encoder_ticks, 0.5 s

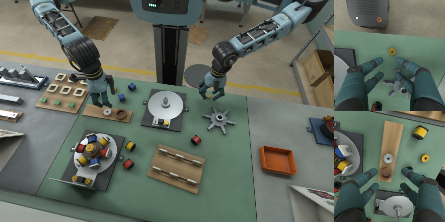R joints 93 40 -100 94 92 -81 -136, 500 -160 116, 0 0 -100, -98 -18 0, 48, tips 19 -32 131, 19 32 131, -19 32 131, -19 -32 131. L joints 102 71 -123 130 79 -70 -26, 354 254 57, 0 -1 -100, -7 100 -1, 26, tips 19 21 131, 19 -21 131, -19 -21 131, -19 20 131. Torso joints 686. Base. Camera 839 146 647, -52 -10 -85, -19 98 0
3107,2498,908,3121,3089,1122,501,48,19,-32,131,19,32,131,-19,32,131,-19,-32,131,3214,2855,643,3526,2945,1248,1747,26,19,21,131,19,-21,131,-19,-21,131,-19,20,131,686,0,0,2048

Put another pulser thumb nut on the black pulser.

3106,2498,907,3121,3088,1123,502,49,19,-32,131,19,33,131,-19,32,131,-19,-32,131,3195,2863,629,3528,2918,1261,1709,26,19,21,131,19,-21,131,-19,-20,131,-19,20,131,686,0,0,2048
